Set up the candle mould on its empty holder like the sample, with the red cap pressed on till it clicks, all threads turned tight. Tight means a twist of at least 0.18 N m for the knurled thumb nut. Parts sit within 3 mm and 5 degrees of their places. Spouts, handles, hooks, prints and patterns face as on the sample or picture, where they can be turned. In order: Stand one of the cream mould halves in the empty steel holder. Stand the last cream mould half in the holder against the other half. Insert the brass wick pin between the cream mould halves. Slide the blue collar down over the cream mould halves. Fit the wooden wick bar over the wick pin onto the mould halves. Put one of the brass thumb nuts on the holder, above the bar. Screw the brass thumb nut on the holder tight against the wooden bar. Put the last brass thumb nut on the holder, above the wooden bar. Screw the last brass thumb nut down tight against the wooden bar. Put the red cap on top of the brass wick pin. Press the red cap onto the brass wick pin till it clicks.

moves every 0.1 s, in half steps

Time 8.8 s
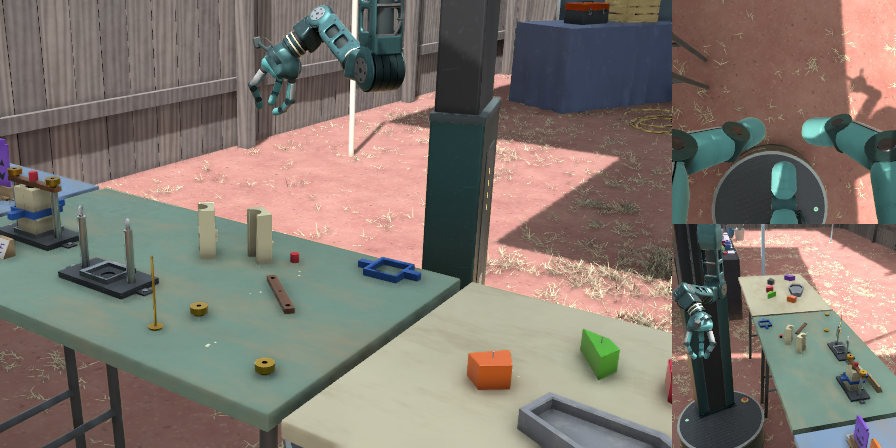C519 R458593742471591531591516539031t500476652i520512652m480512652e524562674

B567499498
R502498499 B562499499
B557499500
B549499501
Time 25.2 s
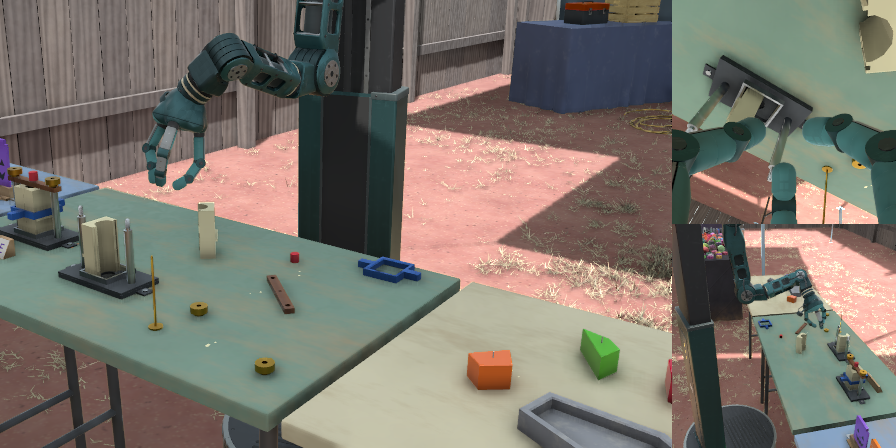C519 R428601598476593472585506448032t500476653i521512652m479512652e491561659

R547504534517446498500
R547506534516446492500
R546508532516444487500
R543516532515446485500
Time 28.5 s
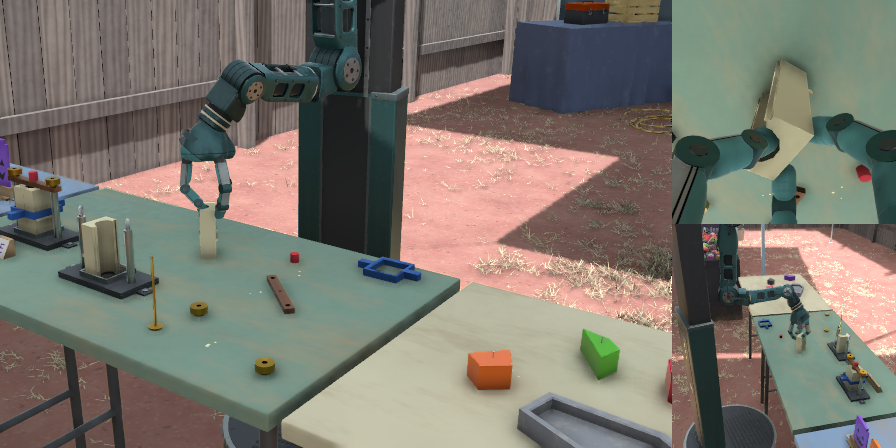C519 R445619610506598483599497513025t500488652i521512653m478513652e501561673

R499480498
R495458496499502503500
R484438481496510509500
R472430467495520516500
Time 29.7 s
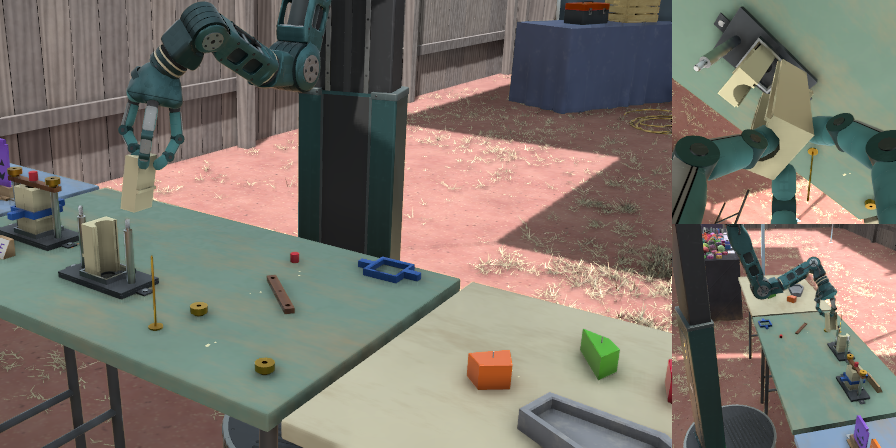C519 R419588582484596479591506460025t500488652i522512653m478513653e480557642

R443478435503532480500
R449492441505528479500
R465512459503520485500
R482526478501512493500
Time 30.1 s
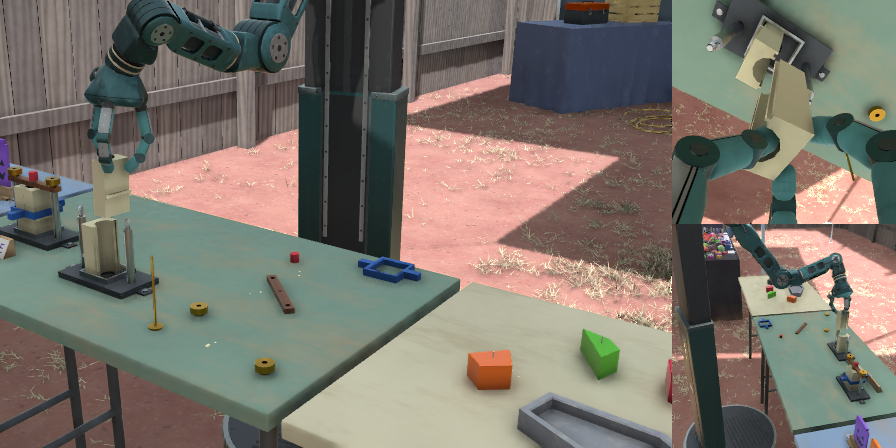C519 R410588571493598484583497444025t500488652i522512653m478513653e467545625

R495522494501506497500
hold
hold
hold
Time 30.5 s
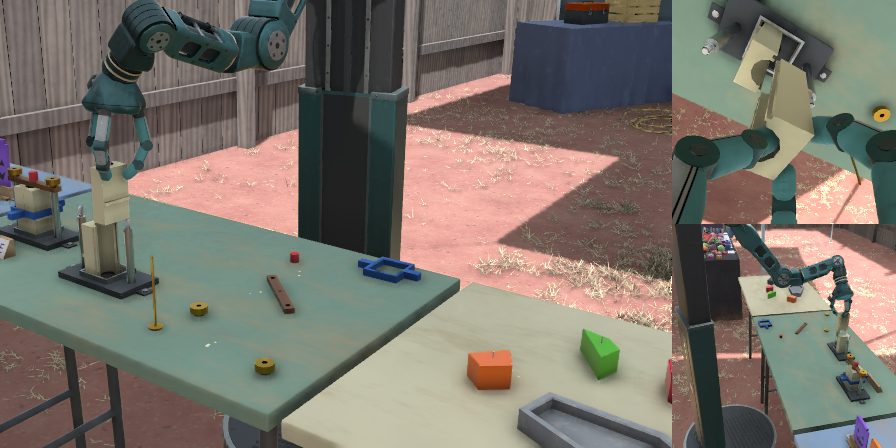C519 R410590571493598484582496443025t500488652i522512653m478513653e466544623

hold
R497504499499500498500
R498508501498500496500
R498518501
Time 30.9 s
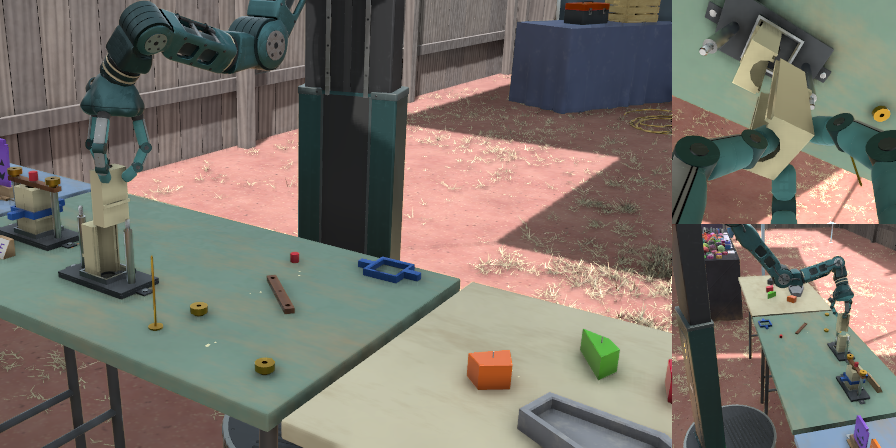C519 R410591571495598483582495443025t500488652i522512653m478513653e465544624

R500530500
R500546500
R500556500
R500562500
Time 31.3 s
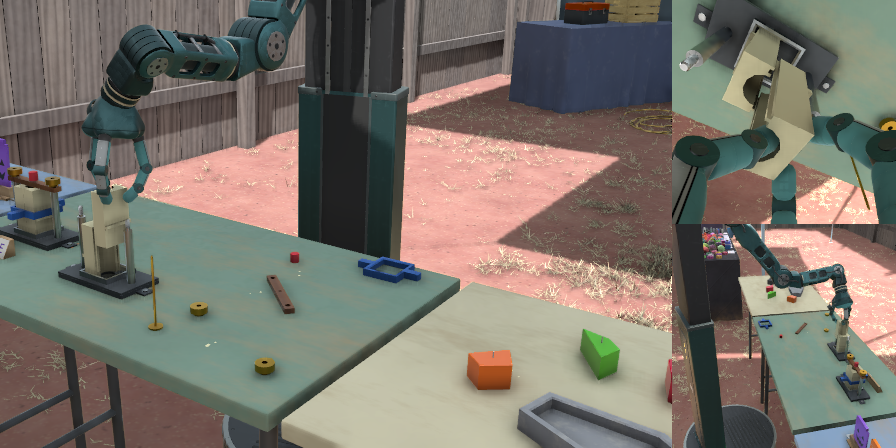C519 R410602571495598483582494443025t500488652i522512653m478513653e466544624

R500560500
R501550502
R501538502
R500520500
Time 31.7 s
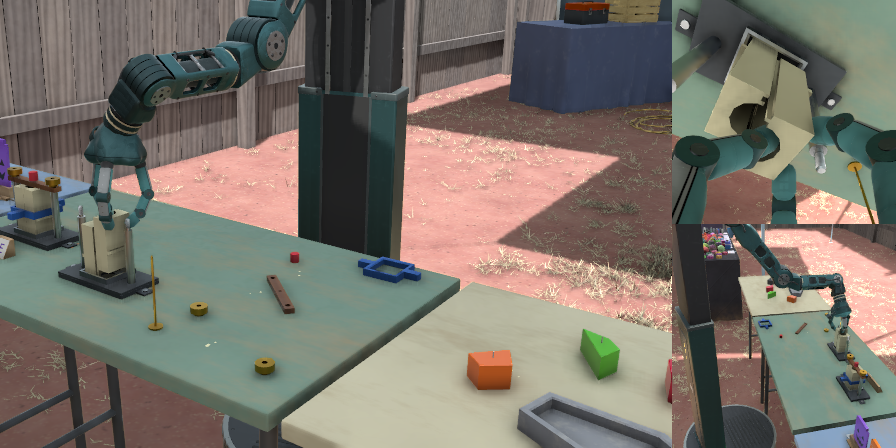C519 R410612571495598483582494443025t500488652i522512653m478513653e465544624

hold
hold
hold
R499502503499500498500
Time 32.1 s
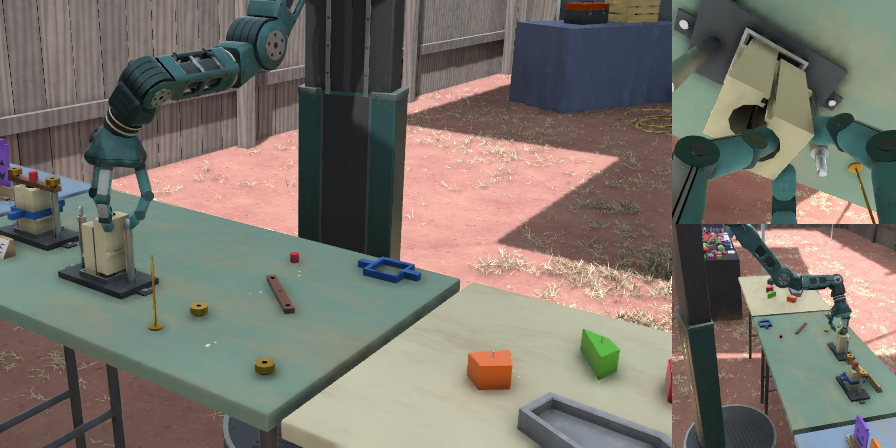C519 R410612571495598483582494443025t500488652i522512653m478513653e465544624

R497502504497498499500
R496502505
R496500505
R496500505
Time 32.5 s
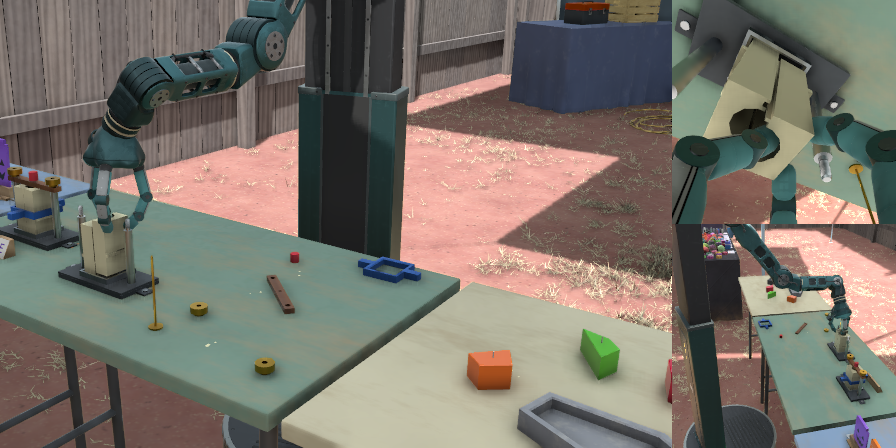C519 R409612572495598482582494444025t500488652i522512653m478513653e465544625

R496502502
R498506501
R498506501
R500508500
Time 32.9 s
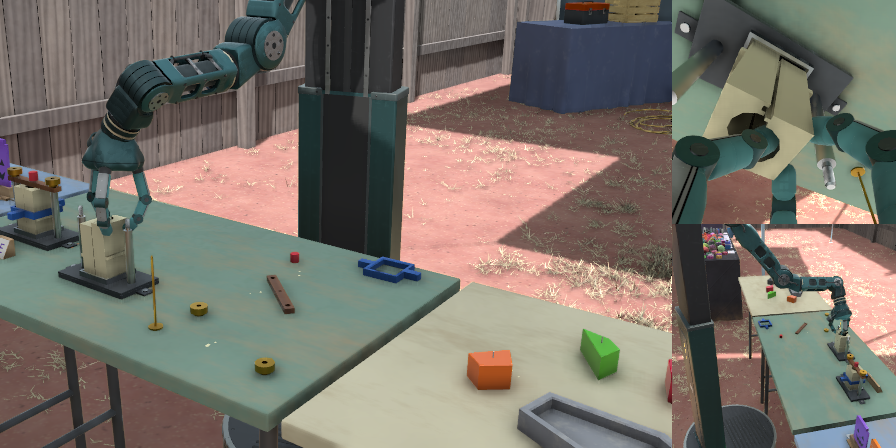C519 R408614572495598482582494444025t500488652i522512653m478513653e465544624

R500510500
R501512502
R501514502
hold
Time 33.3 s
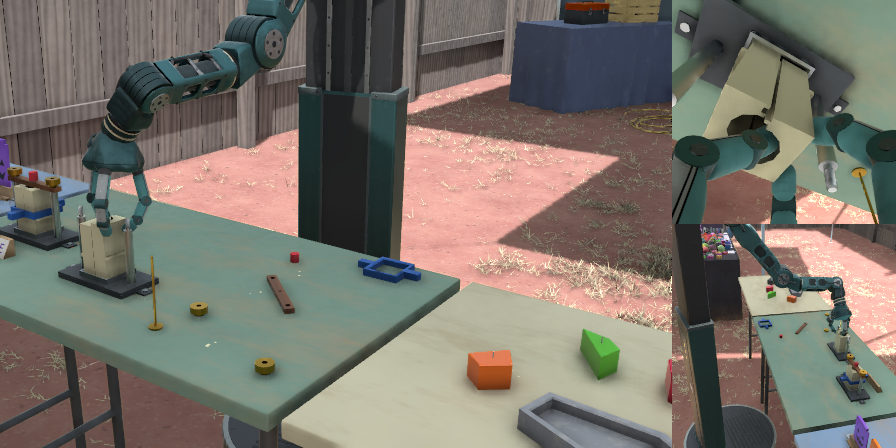C519 R408614572495598481582494444024t500489652i521512652m478513652e464544624

Rt500499501
hold
Rt500498502
hold
R500498500502500499500t500501500
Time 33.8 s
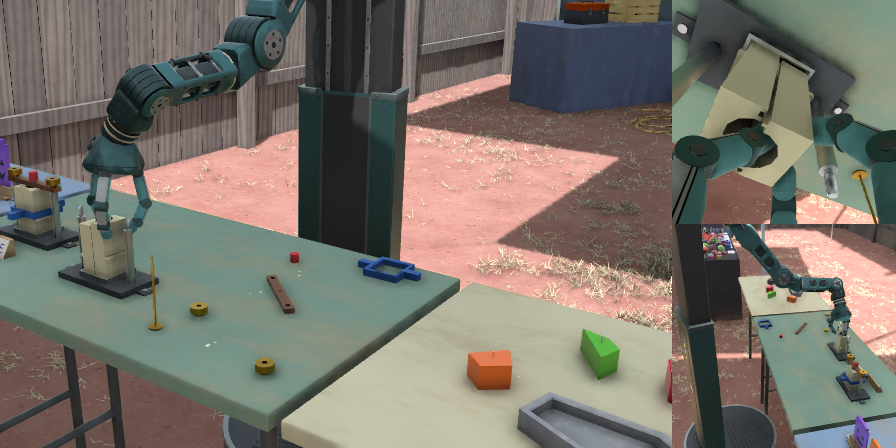C519 R408615572495598482582494444026t500486654i521512652m478513652e464544624

R501488502t500504499
R500480500
R502480499
R502486499
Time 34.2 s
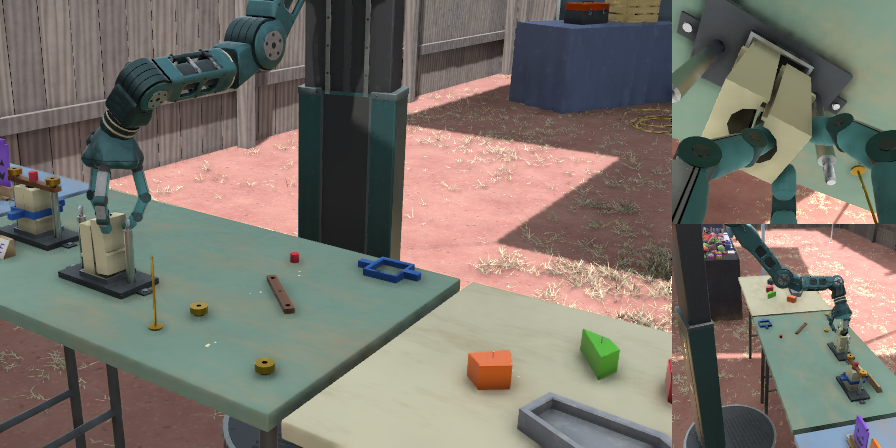C519 R408612572495598482582494444026t500487654i521512653m478513653e465544624

R501494502
hold
hold
R502498499505502504500
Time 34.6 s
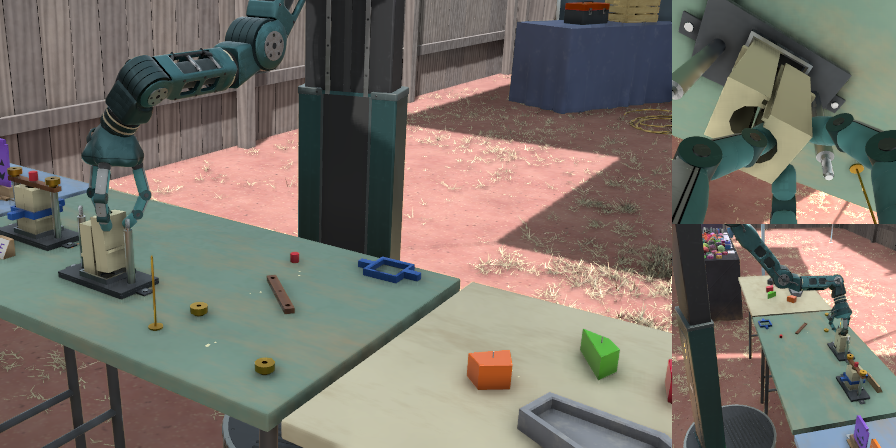C519 R408612572496598482582494444026t500487654i521512653m478513653e465544625

R504498495507502510500
R506498495510502511500
R506500495510502511500
R504504495
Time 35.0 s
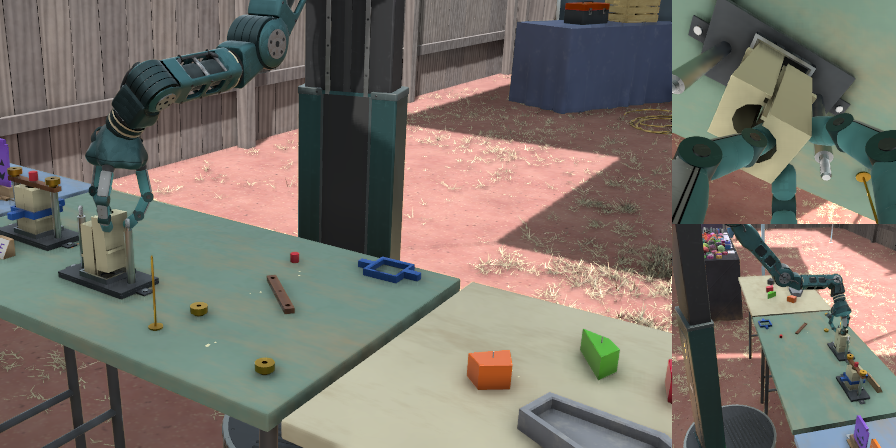C519 R409612571489599489582503442026t500487654i521512653m478513653e466543622

R502510499
R497506504
R496502505
R497500504
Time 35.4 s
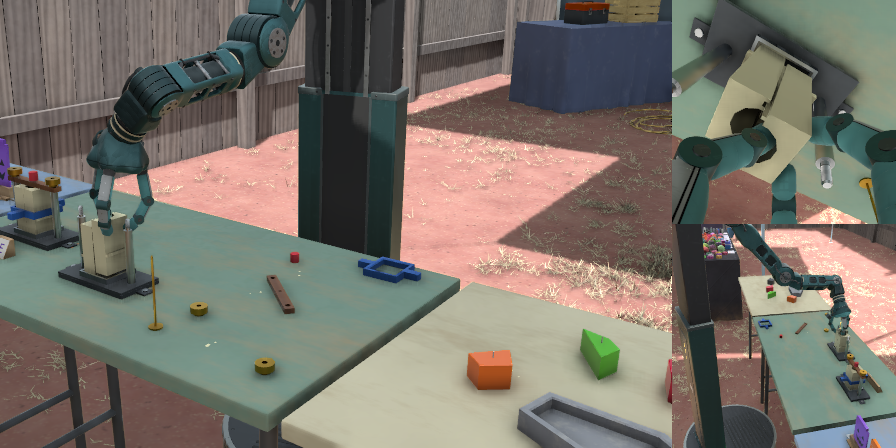C519 R409613571488599489581504442026t500487654i521512653m478513653e466543621

R498502501
R498504501
R500508500
R500510500
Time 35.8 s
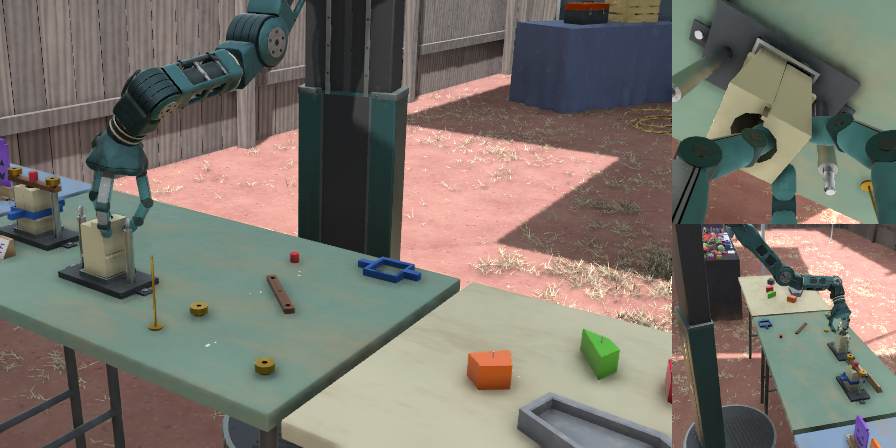C519 R409615572488599489581504442026t500487654i521512653m478513653e466542621

R500510500
R500508500
R500508500
hold
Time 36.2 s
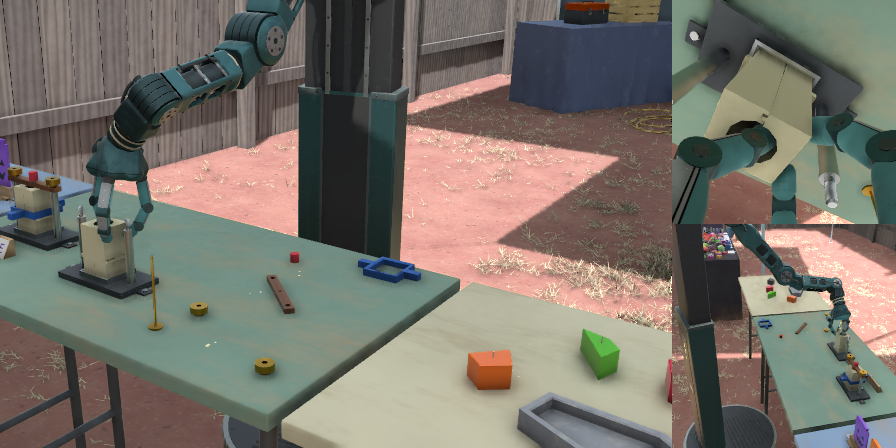C519 R408617572488599489581504442026t500487654i521512653m478513653e465542620

hold
hold
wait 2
Rt500490500i506503500m494503500
Rt500486499i509505500m491505500
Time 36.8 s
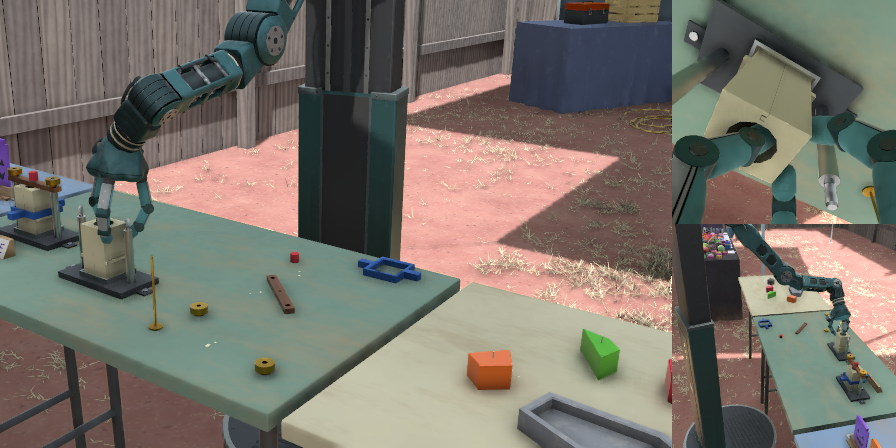C519 R408617572488599489581504442032t500482654i524514653m476514653e465542620

Rt500487498i509505500m490506500
Rt500499499i502501500m498501500
Rt500506500i497498500m503498500
Rt500508501
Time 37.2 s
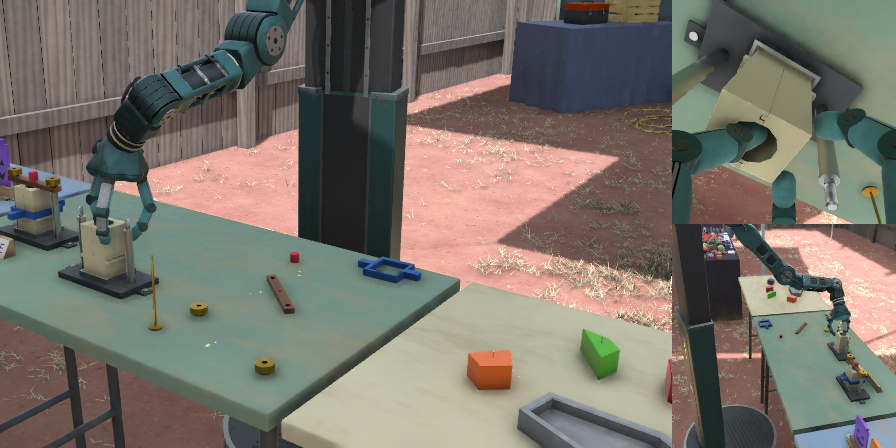C519 R408617572488599489581504442040t500479653i527516653m472516653e465542620

Rt500509501m503498500
Rt500505500
Rt500502499
hold
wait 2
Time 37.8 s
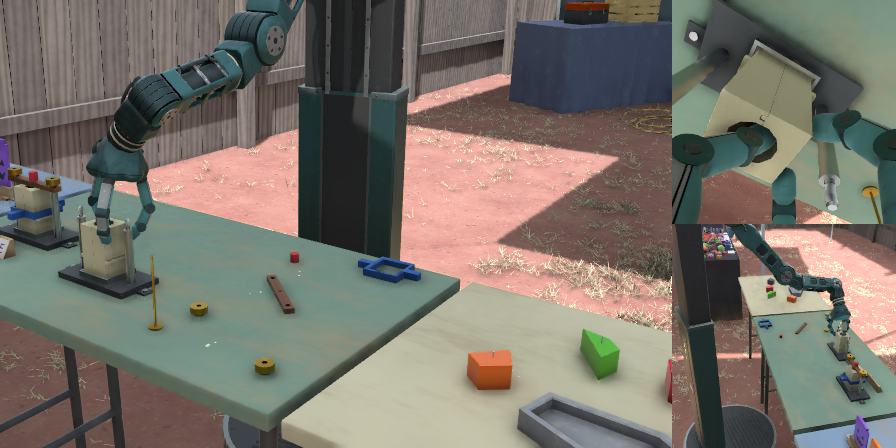C519 R408617572488599489581504442033t500484653i525515653m474515653e465542620

R501480502t500498500i497498500m503499500
R503458501i492496500m507496500
R510432502500496500500t500499500i495497500m506497500
R523420501500488500500t500509496i490494495m510494495
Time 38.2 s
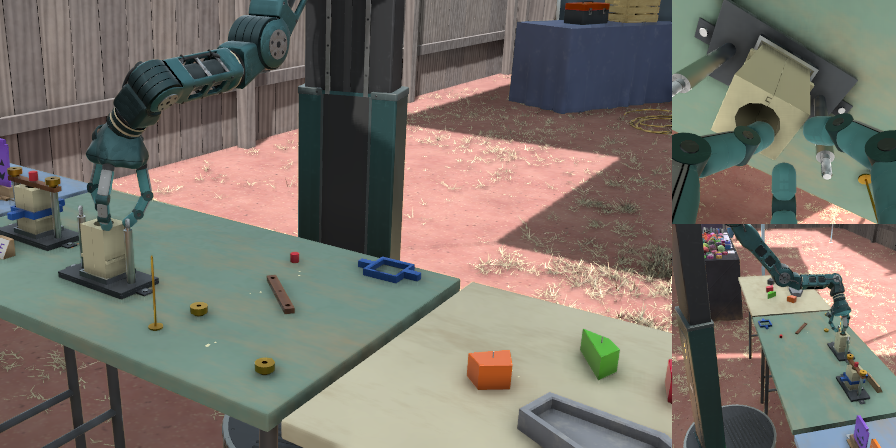C519 R409609572488599489582504443027t500483653i520512653m479512653e467544623

R547430503500476500500t500500499i498499500m502499500
R565452504500468500500t500498501i497498501m503498501
R573468505497466504500t500495502m500500502
R567478503492466511500t500500501i498499499m501499499
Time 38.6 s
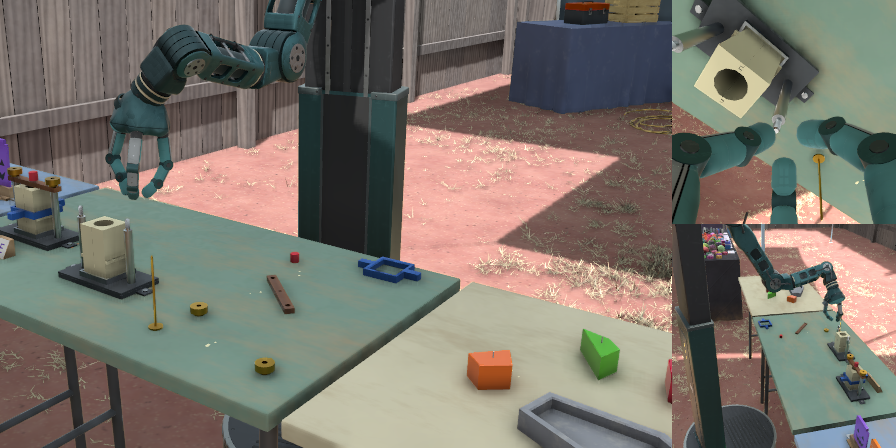C519 R421597572489598486592505460020t500483652i517510653m483510652e476551630

R557488502484472517500t500512494i485491491m515491492
R548492502479476520500t500499500i499499500m501499500
R539494502478482518500t500496501
R529494503480486517500
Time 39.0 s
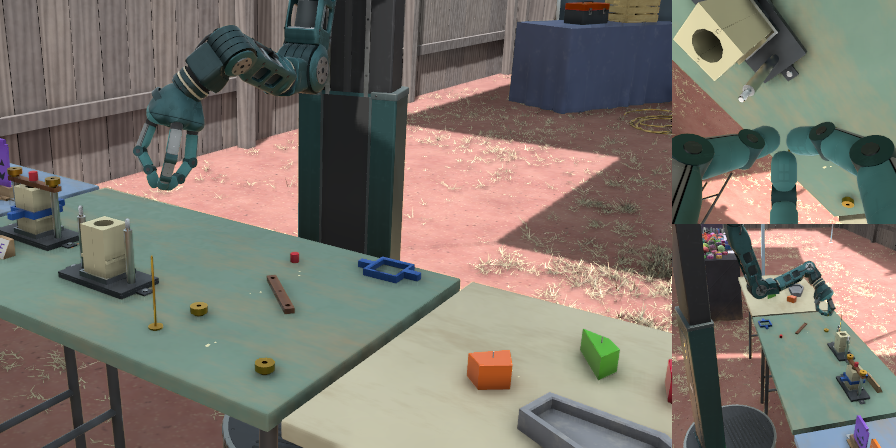C519 R431595572480593471596513476012t500485651i512507651m488507651e486558644

R516498501
R507500501495498503500
R499500498
R497502499500500500500
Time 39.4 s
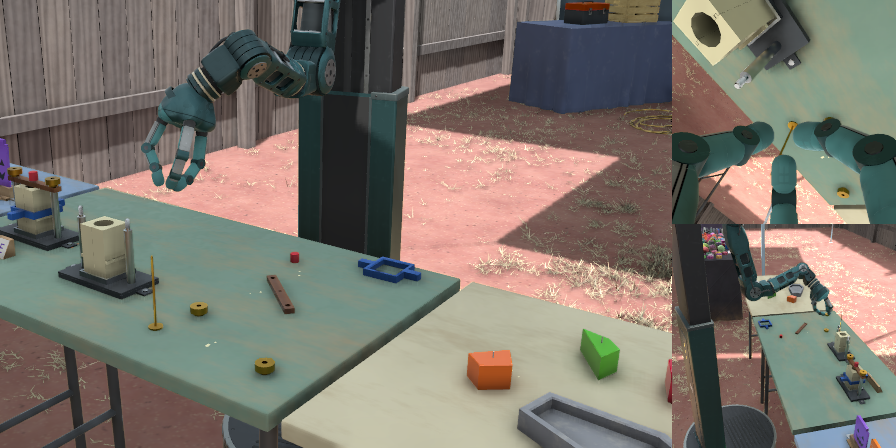C519 R433594572477591465596516478018t500483652i514508652m485509652e488560648

hold
R501500502 B501500500
B510500500
B524500500
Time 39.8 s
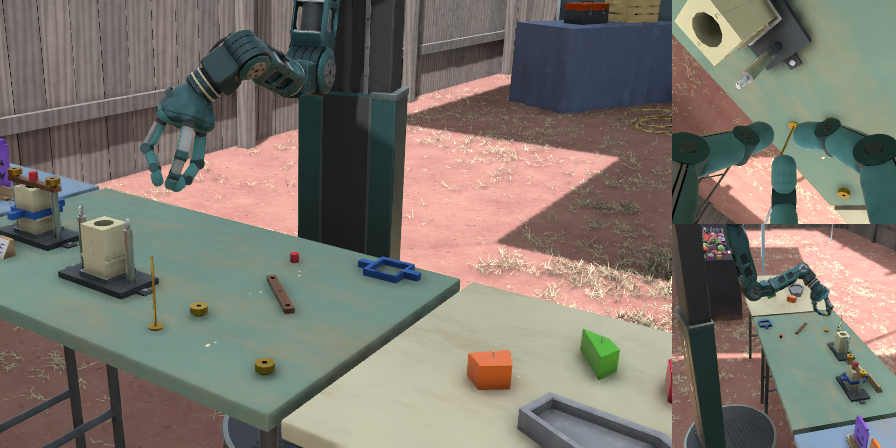C519 R433594572477590464596516478018t500483652i514508652m485509652e488560647

B537500500
B539500500
B531500500
hold
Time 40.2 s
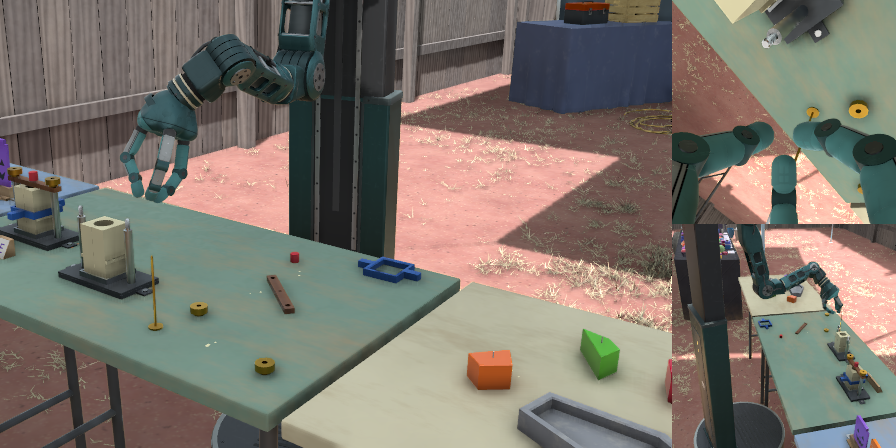C519 R428595556477591465596516478018t500483652i514508652m485509652e483560634

hold
hold
hold
hold
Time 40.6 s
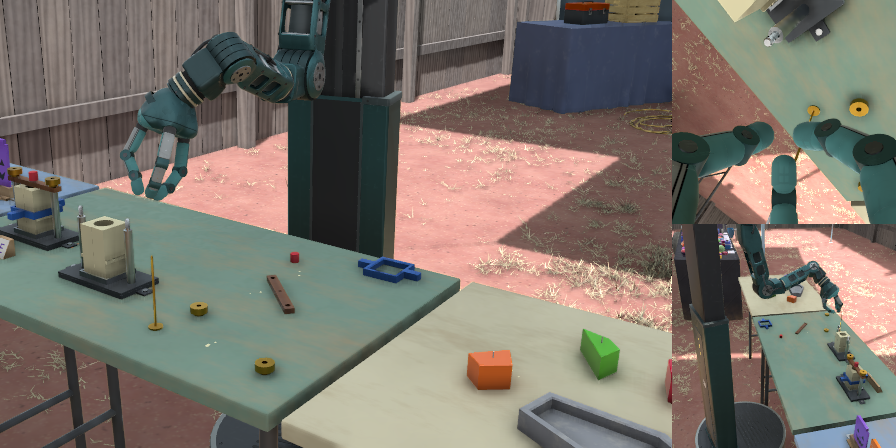C519 R428594559476590464596516478018t500483652i514508652m485509652e483560633

hold
hold
hold
hold
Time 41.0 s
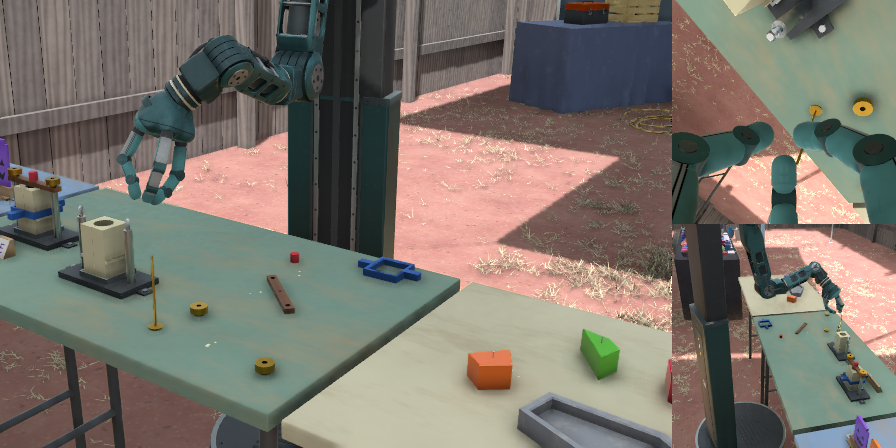C519 R428595556477591465596516478018t500483652i514508652m485509652e483560633

hold
R500496500
R500484491504498498500
R501468484509496495500
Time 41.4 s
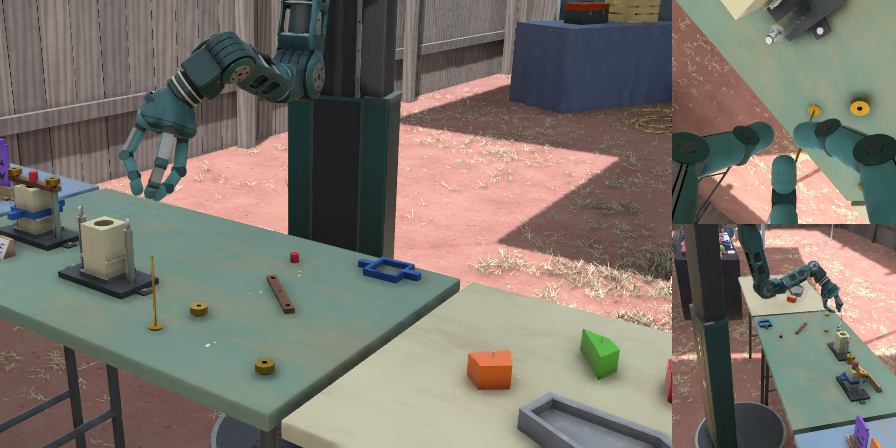C519 R428593557477591465596516479018t500483652i514508652m485509652e483559632

R504468473519490493500
R507480461526484489500
R509496448528476488500
R512508437526472489500
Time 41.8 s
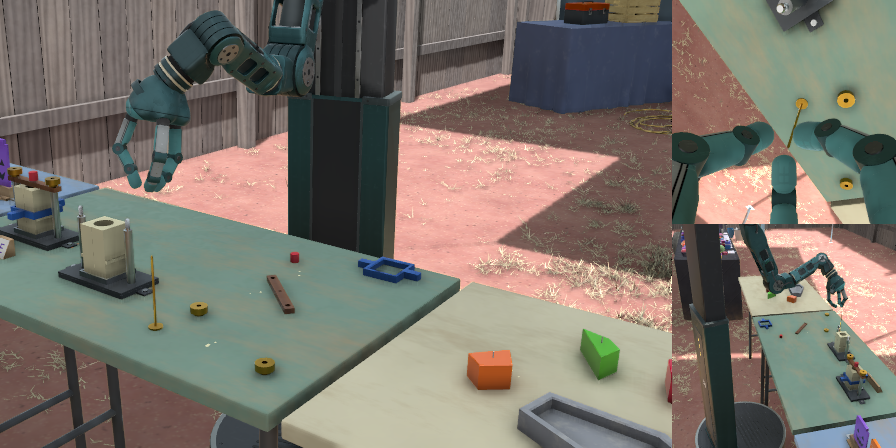C519 R430589550487597478599512491018t500483652i514508652m485509652e478555619

R514522427523468492500
R517530424520468494500
R515540429520470492500
R512546442520474490500
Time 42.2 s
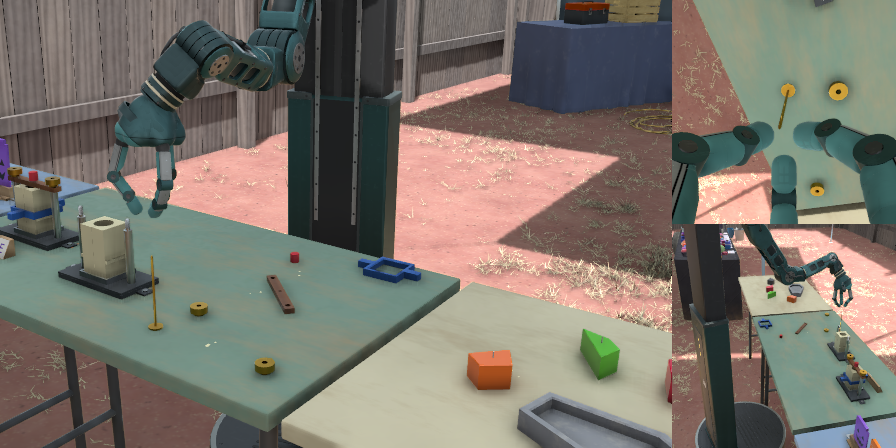C519 R433595535495600493599506515018t500483652i514508652m485509652e474546604

R507550462514482493500
R502546483507490496500
R501530497
R500510500499500498500
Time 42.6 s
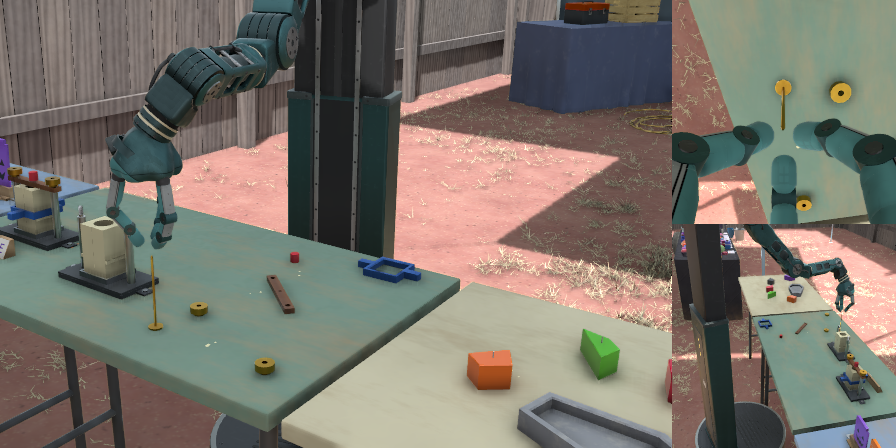C519 R434604530500600500597500524018t500483652i514508652m485509652e472540597

hold
hold
R500510500
R499520498
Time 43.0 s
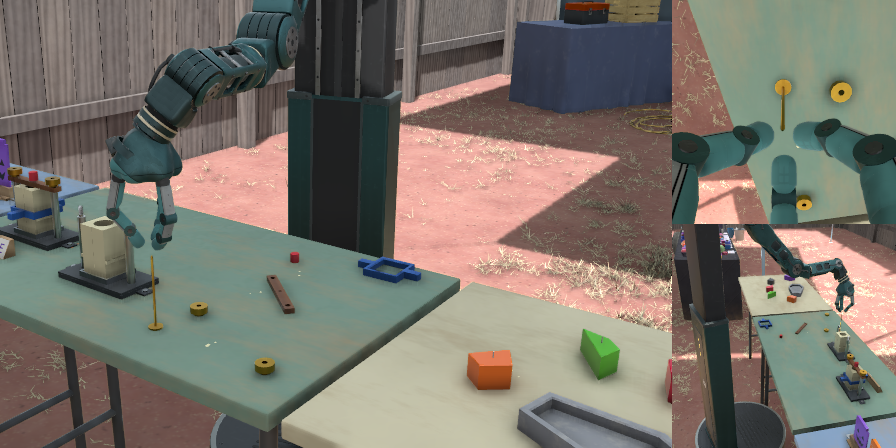C519 R434605530500600500597500524018t500483652i514508652m485509652e472540597

R499528498
R499530498
R500528500
R500522500
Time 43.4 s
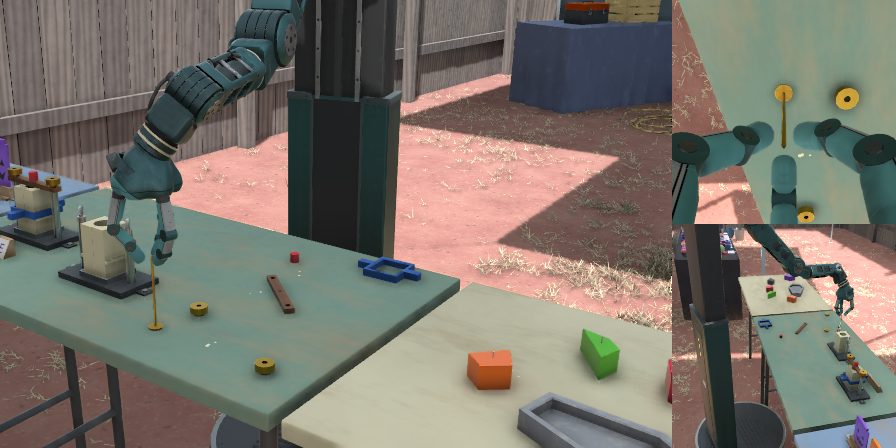C519 R434611530500600500597500524018t500483652i514508652m485509652e472539596

R500512500
hold
hold
hold
Rt500504500i496498500m503498500
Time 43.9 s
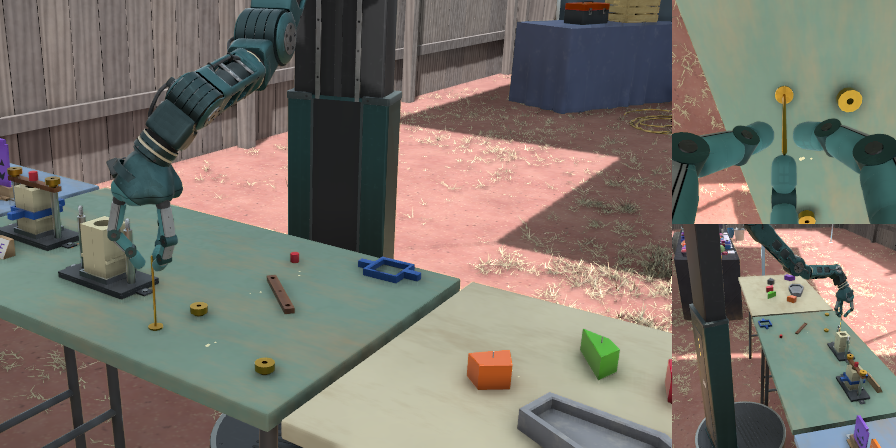C519 R434612530500600500597500524018t500483652i514508652m485509652e471538595

hold
Rt500505500i496497500
Rt500504500i495497500m503498500
Rt500504500m503498500
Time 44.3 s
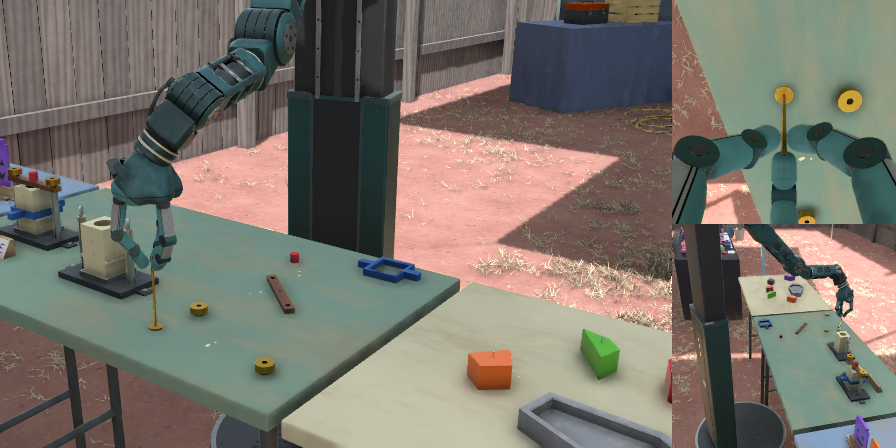C519 R434612530500600500597500524007t500489652i509505653m489507652e471538595

Rt500504501i495497500m503498501
Rt500504500i495497499m504498500
Rt500505500i496498500m504498500
Rt500502499i498499499m501499499
Rt500505497i493496496m506497496
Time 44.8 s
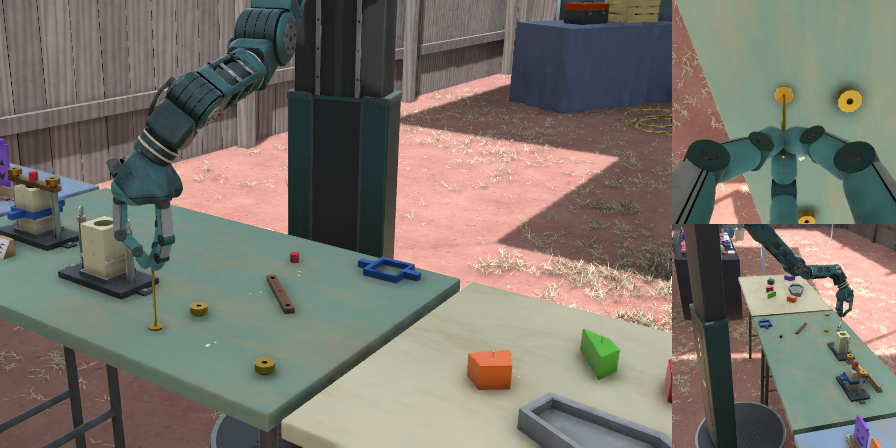C519 R434612530500600500597500524001t500492653i506504654m491505653e471538595

Rt500509495i488493492m511494493
Rt500512494i485492490m514492491
Rt500511494
Rt500509495i489494493m512493493
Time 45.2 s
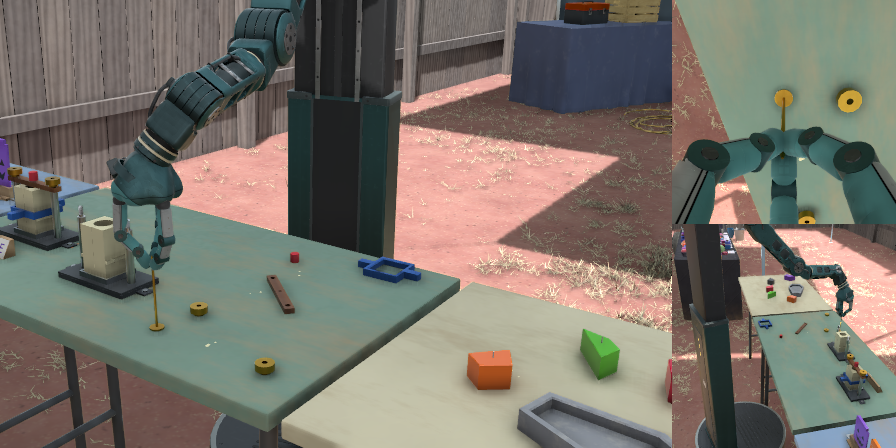C519 R434612530500600500597500524000t500493652i505503652m491505652e471538595

Rt500507496i491495494m510494494
hold
hold
R498480501500502500500
